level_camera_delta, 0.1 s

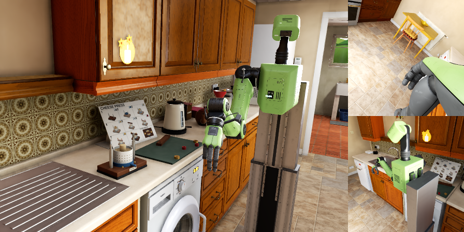R 160 393 967, 0 100 0, -29 0 -96, 49, tips 15 15 124, 24 79 125, 6 79 125, -10 40 66. Base. Camera 605, 1 22 98, 100 -4 0

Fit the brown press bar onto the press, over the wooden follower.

R499500499500501500501t500500500i500500500m500500500r500500500 B500500460
